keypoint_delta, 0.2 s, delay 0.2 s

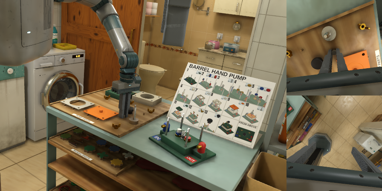R 43 33 396, 0 100 0, -5 0 -100, 128. L -35 507 1182, 0 100 0, -73 0 -69, 14. Camera 530, 4 32 95, 99 -11 0

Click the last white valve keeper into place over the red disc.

R500500500500500500500500500 L509428492511500510490500490
